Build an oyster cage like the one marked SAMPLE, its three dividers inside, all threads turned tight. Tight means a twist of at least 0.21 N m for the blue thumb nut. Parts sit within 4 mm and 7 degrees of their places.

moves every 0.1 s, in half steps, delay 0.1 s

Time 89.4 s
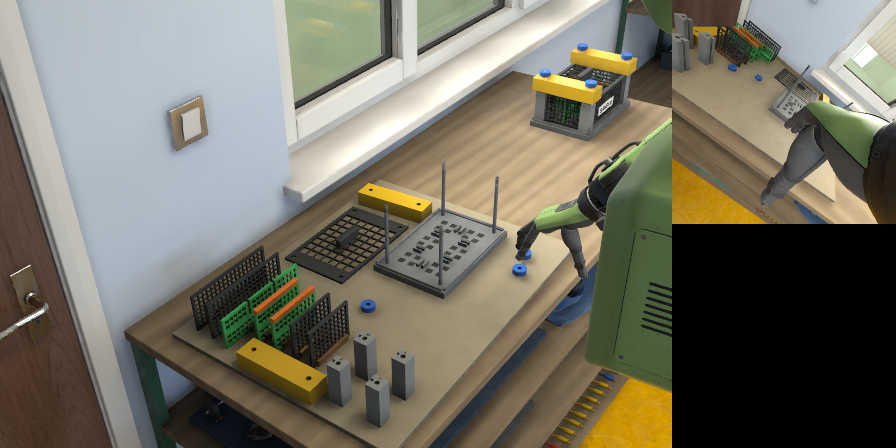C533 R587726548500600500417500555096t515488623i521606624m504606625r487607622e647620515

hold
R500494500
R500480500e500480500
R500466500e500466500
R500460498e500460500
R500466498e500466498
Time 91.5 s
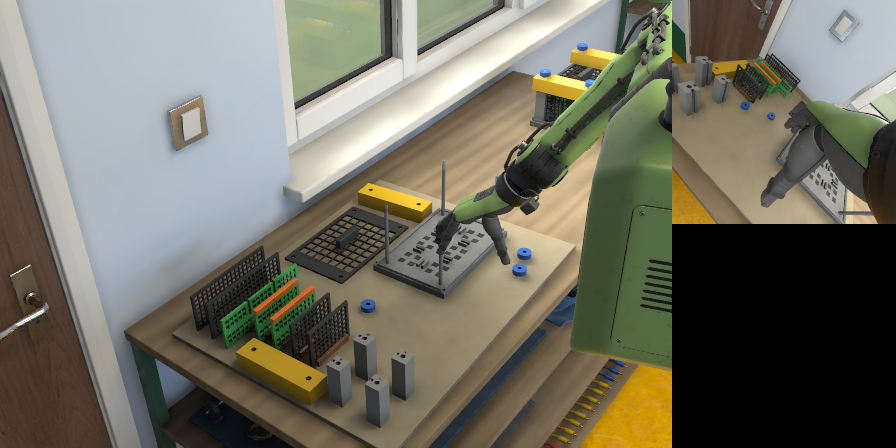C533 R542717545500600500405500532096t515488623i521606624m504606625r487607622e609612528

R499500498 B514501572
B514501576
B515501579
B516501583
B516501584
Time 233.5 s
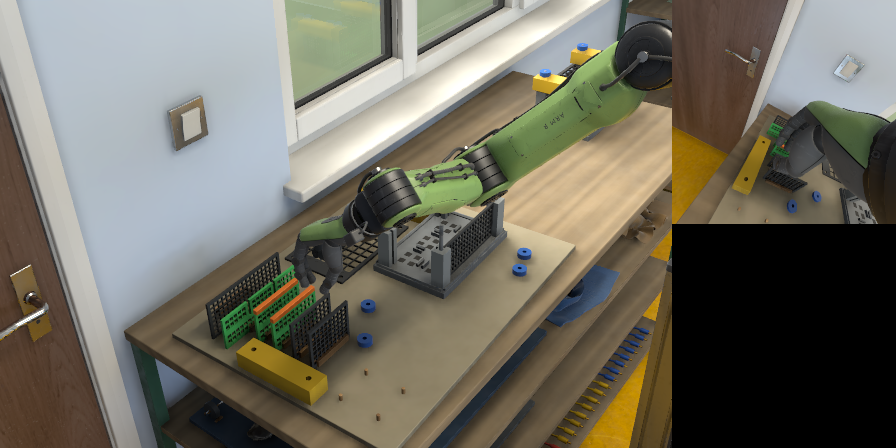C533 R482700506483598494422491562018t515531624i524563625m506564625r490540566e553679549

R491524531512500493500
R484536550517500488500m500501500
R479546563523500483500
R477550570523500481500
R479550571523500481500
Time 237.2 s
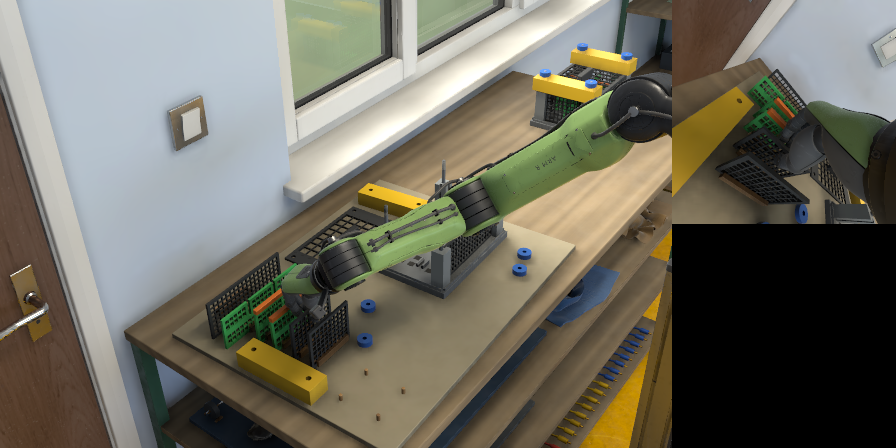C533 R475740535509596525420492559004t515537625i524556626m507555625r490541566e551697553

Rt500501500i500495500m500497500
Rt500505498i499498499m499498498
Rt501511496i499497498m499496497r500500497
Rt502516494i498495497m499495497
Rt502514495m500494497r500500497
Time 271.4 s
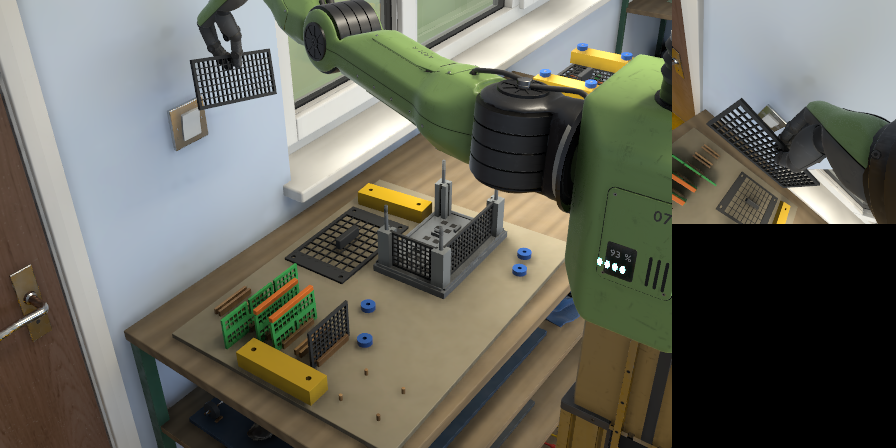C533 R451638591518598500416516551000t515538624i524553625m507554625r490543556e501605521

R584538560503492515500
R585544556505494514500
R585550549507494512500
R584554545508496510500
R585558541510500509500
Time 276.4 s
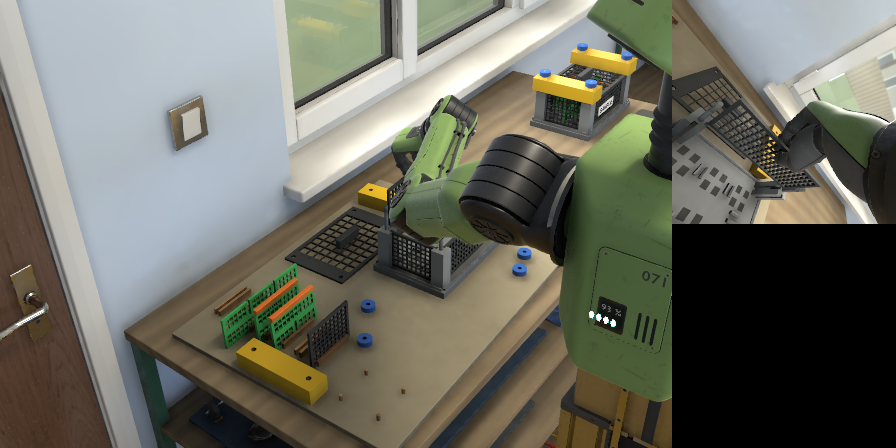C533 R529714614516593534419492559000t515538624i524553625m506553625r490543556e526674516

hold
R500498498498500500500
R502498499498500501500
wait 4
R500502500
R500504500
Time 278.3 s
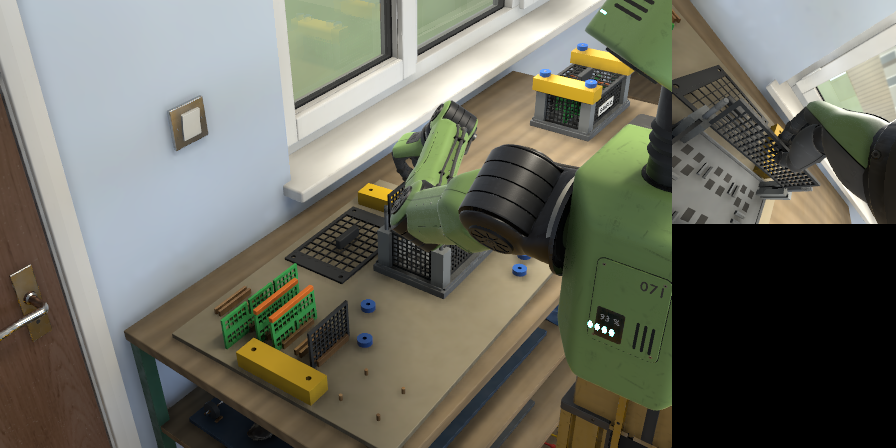C533 R529717614515593533419493559000t515538624i524553625m507553625r490543556e527677517

R500504498
R500514500e502514500
R502530500e502532500
R502544500e502544500
R502554500e502548499
R500556500e502548499
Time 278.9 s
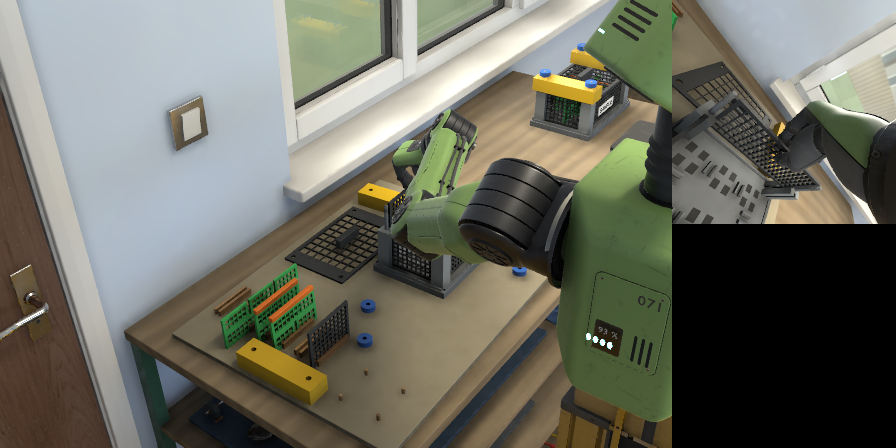C533 R530724614515593533420493559000t515538624i524553625m507553625r490543556e527685516

R500552498e500548500
R500544500e500546500
R500532500e500542502
R502516500e500524502
hold
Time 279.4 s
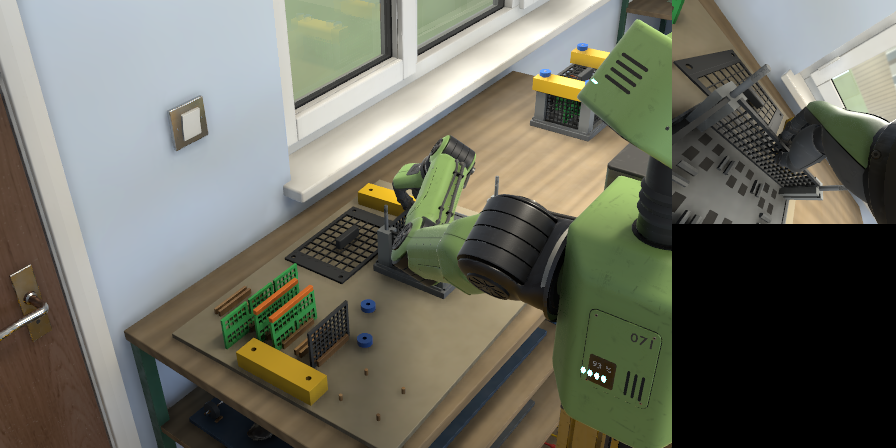C533 R529736614515593533419493559000t515538624i524553625m507553625r490543556e527696517

hold
hold
hold
hold
hold
R500502500
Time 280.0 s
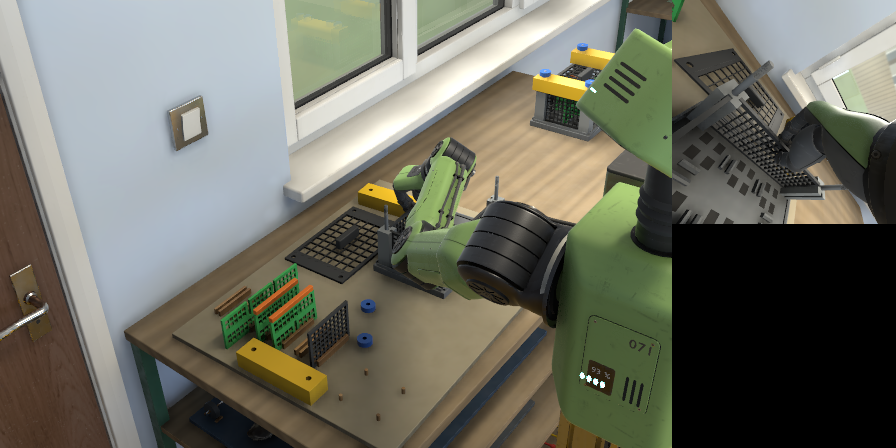C533 R530736614515593533419493559000t515538624i524553625m507553625r490543556e527696517

R500504500
R500506500e500508500
R500506498
R500504498
hold
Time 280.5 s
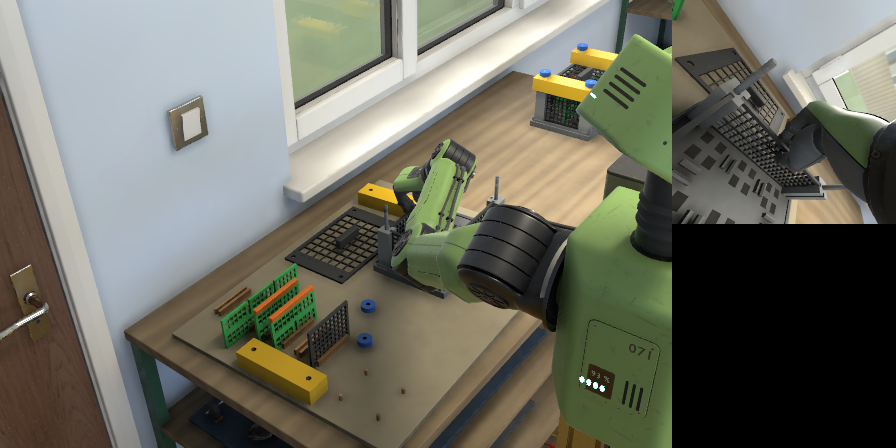C533 R530736614515593533420492559000t515538624i524553625m507553625r490543556e526697517

hold
R500504500t501508498i499496499m499497499
Rt500501500i500499500m500499500
Rt500499500i500501500m500501500
Rt500498500i500503500m500503500
Rt500497500i500504500m500504500
Rt500493500i500509500m500508500r500499502
Rt500495500r500499505
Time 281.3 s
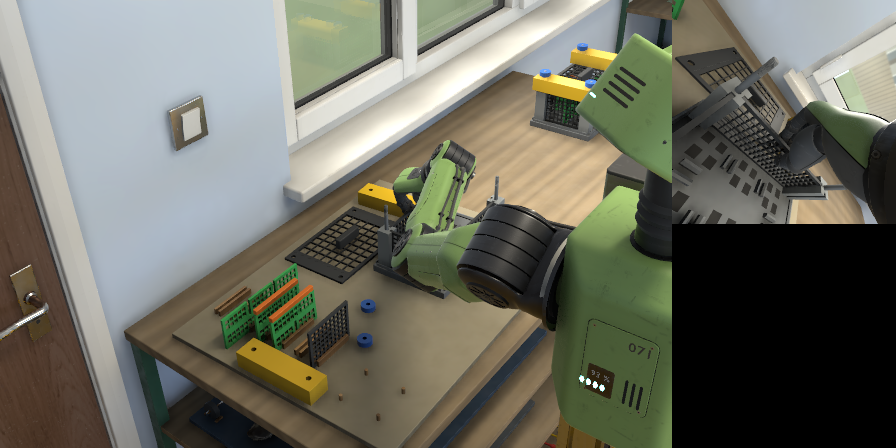C533 R530737614515593533419493559007t515535625i524557626m507557625r490543556e527697516

Rr500499505
Rr500499506
Rr500499505
Ri499500500
hold
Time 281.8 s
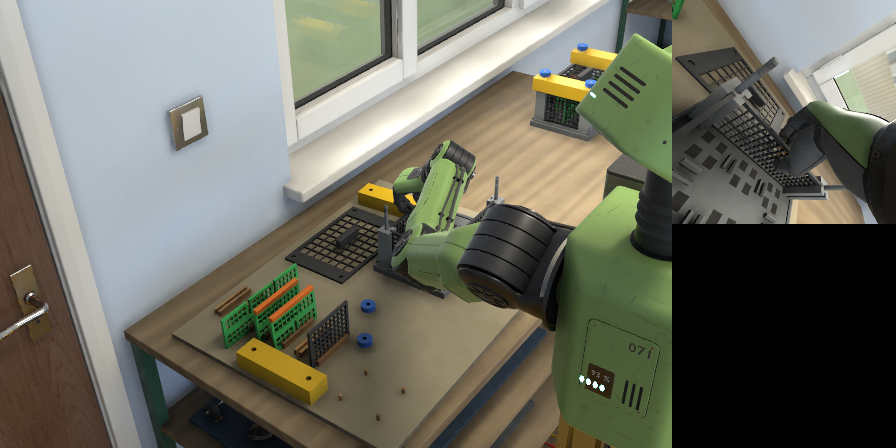C533 R530737614515593533419493559018t515530625i524564626m507563625r490541565e527697516

Rr500500501
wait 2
R500496500
R500486500e500486500
R500470500e500470500
R500456498e500458500
R500446498e500454502
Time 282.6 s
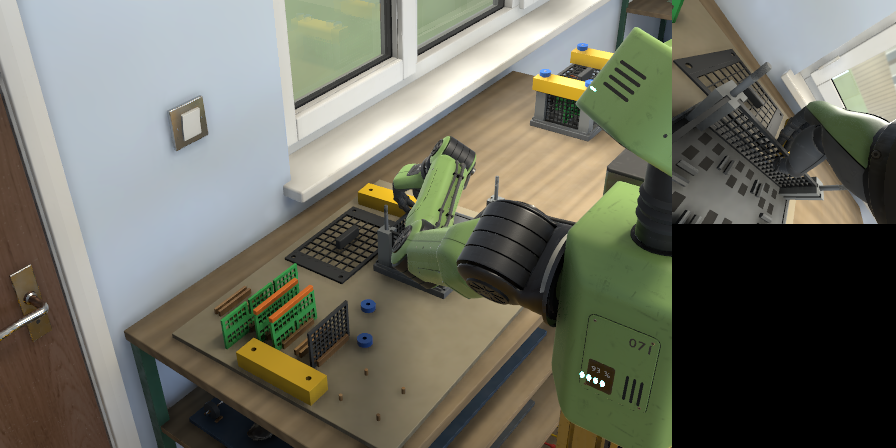C533 R530733614515593533419493559018t515530625i523564626m507563625r490541566e527692517

R500446498e500454502
R500452500e500454502
R500456500e500456500
R500456500e500456500
R500456500e500456500
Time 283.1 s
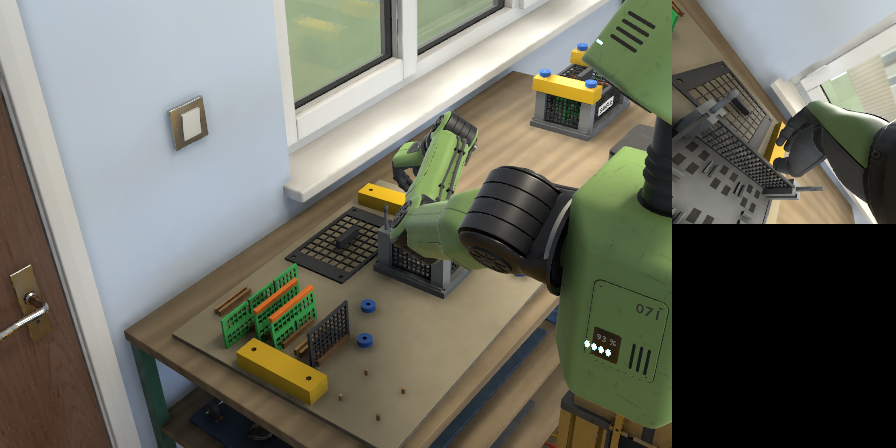C533 R530720614515593533419492559018t515530625i523564626m507563625r490541566e526680517

R500462500e500458500
R500474498e502464499
R500488498
hold
hold
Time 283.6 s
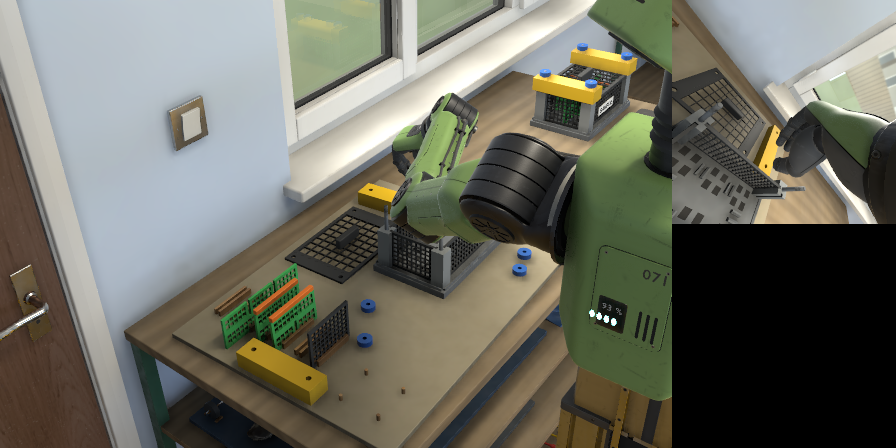C533 R530713613515593533419493559018t515530625i523564626m507563625r490541566e526673516

hold
hold
hold
B495500500
B487500500
B477500500
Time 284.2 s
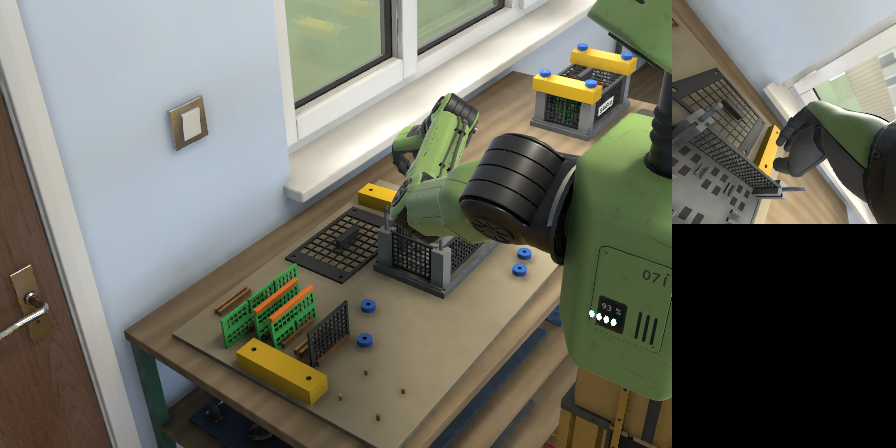C533 R530712614515593533419493559018t515530625i523564626m507563625r490541566e528673518

B469500500
B461500500
B453500500
B446500500
B440500500
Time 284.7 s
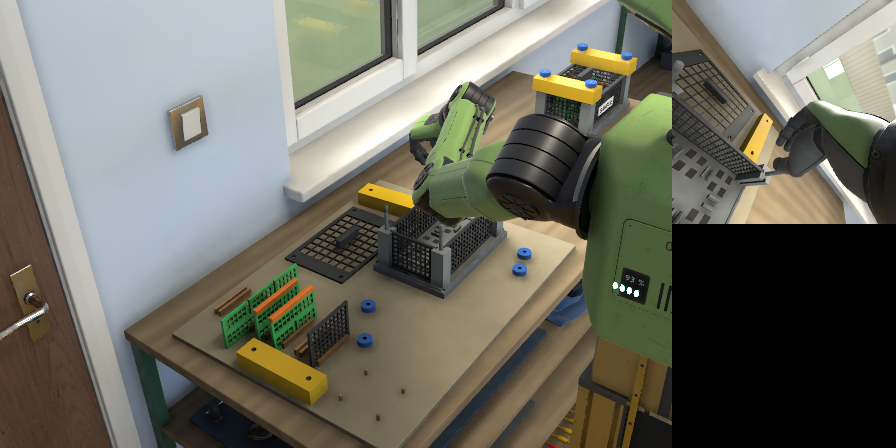C533 R542713629515593533419493559018t515530625i523564626m507563625r490541566e541673535

B436500500
B432500501
B429500501
R500500500 B427500500
B427500500
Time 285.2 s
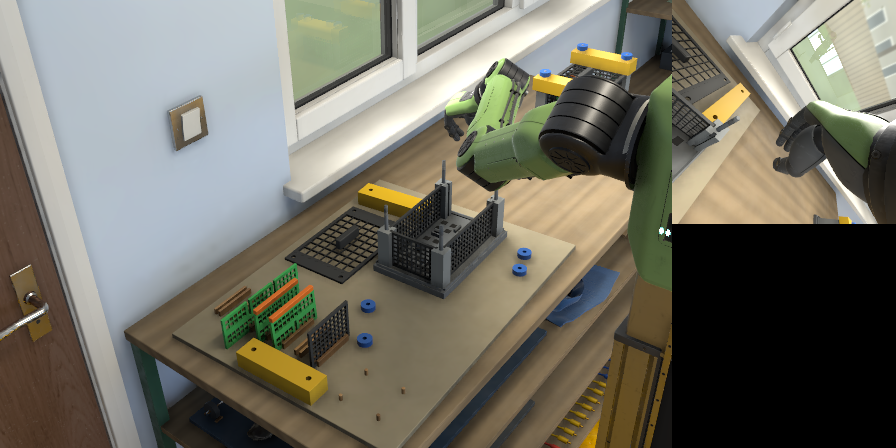C533 R565713657515593533419493559018t515530625i523564626m507563625r490541566e564673563

B428500500
B430500500
B433500500
B437500500
B442500500
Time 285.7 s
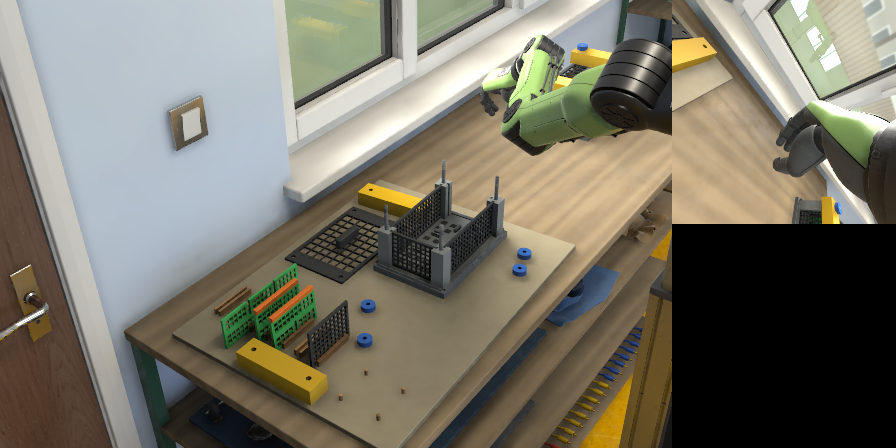C533 R588713685515593533419493559018t515530625i523564626m507563625r490541566e587673591

B448500500
B455500500
R499498498500500500500 B463500500
B471500500
B479500501
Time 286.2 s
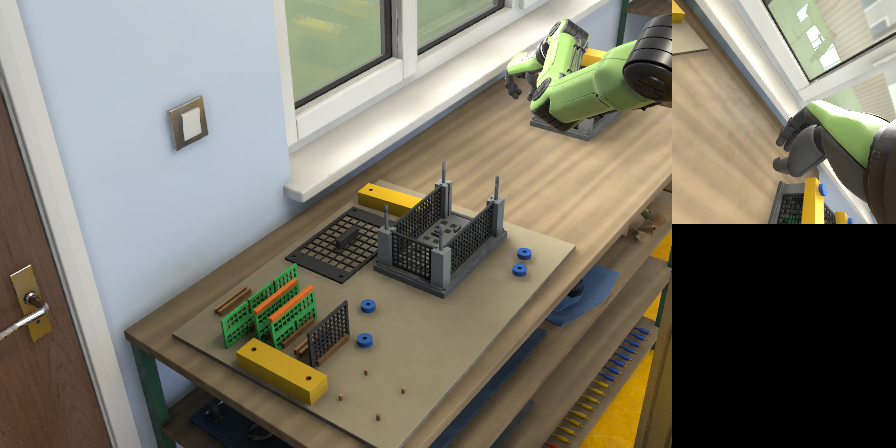C533 R603713704515593532419493559018t515530625i523564626m507563625r490541566e601673608

B488500500
hold
hold
hold
hold
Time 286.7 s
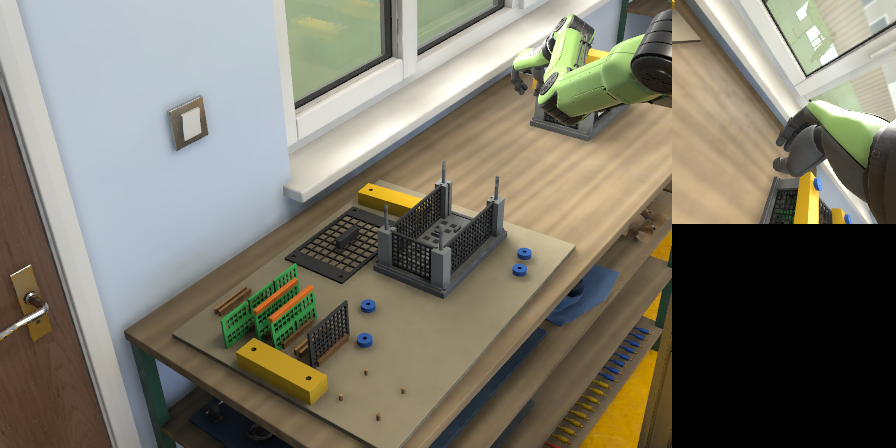C533 R606713707515593532419493559018t515530625i523564626m507563625r490541566e603673610

hold
R480490497491496504500t500498500i500501500m499502500
R455476491482490508500
R427460486472486512500t500499500
R413454479465486510500
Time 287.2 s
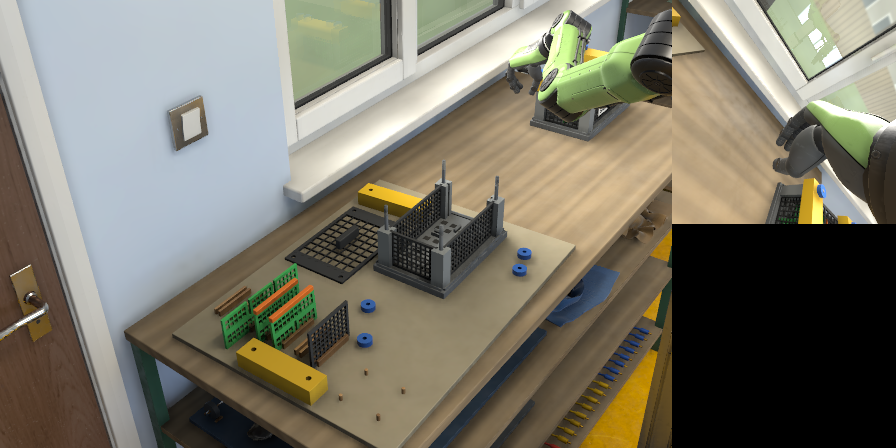C533 R600710706510596525417494556021t515529625i523564626m506565625r490541566e603668614

R406448473463486508500
R405448467464488504500
R405448460467490500500
R406448455468492496500
R409448451471494493500
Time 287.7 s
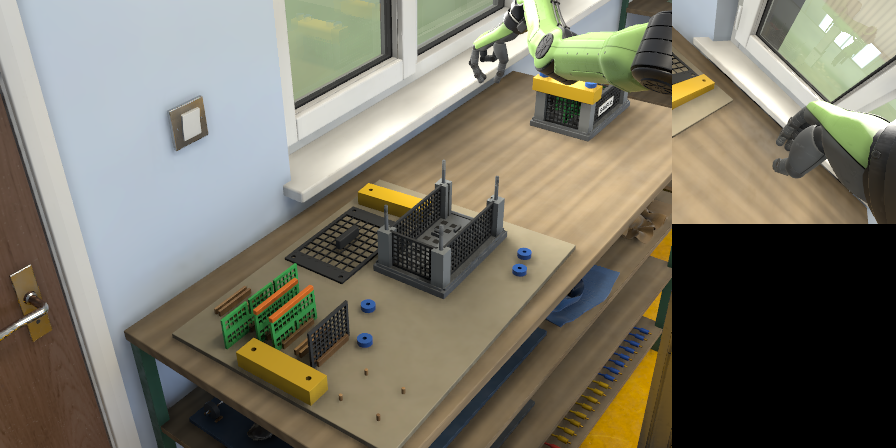C533 R575697697505600494411507546021t515529625i523565626m506565625r490541566e600650621

R411450450473496491500
R412454446476498488500
R411454441479498485500
R414456438484498482500
R415458436489500479500
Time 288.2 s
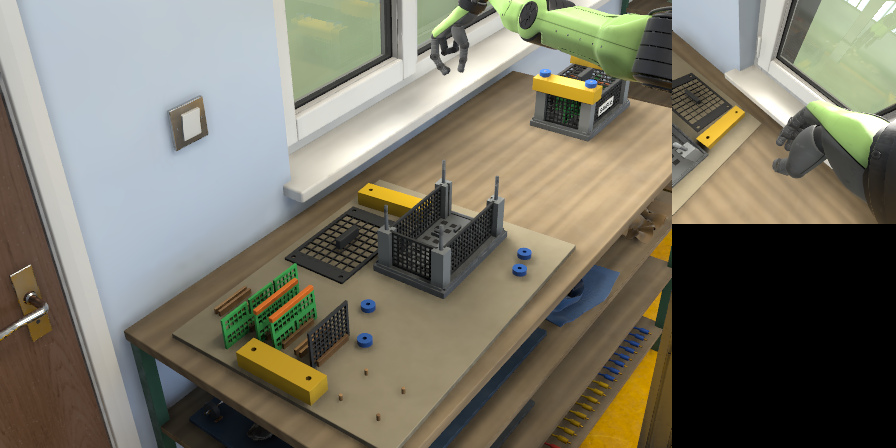C533 R552684683517595473412527540021t515529625i523565626m506565625r490541566e589634621

R416462432491502477500
R417466428494504476500
R418470424498504475500
R418472421504504474500
R419478419509506473500
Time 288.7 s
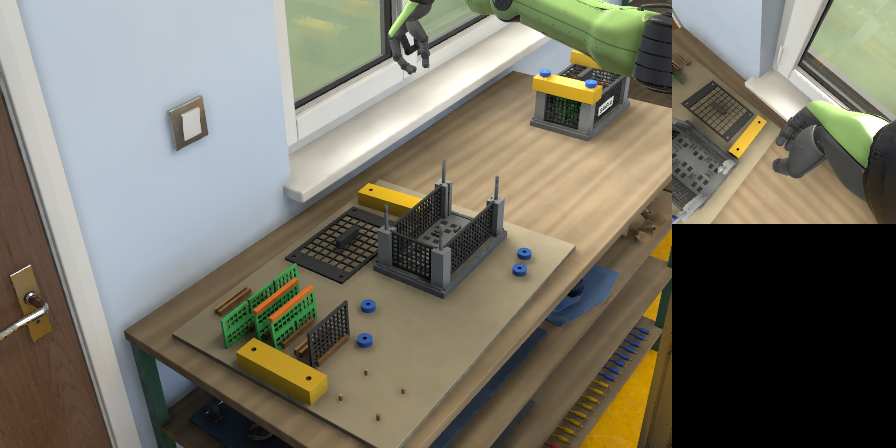C533 R530675664536587467422548540021t515529625i523565626m506565625r490541566e573621612

R422484415513508472500
R425490412517508473500
R426496408518506476500
R428504408522506479500
R430510407526506479500
